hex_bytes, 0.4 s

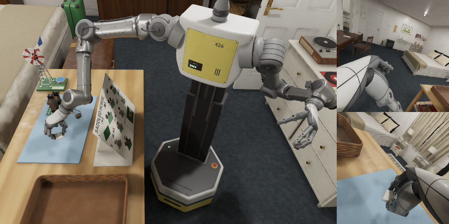R -497 997 761, -6 100 -3, -86 -7 -50, 26, tips 15 30 134, 26 71 135, 7 72 135, -11 43 67. L 523 707 599, -78 59 -20, -20 6 98, 104, tips 9 10 133, 25 -112 135, 6 -113 135, -11 -113 131. Camera 1066, 5 72 69, 100 -7 0

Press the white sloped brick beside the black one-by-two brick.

38B7D961464B7AFA5FE5E8038108037FD7EA8007F97EC7FD80080D7CE7FF80D7F78018007FF000800800800800800800800800800800800800
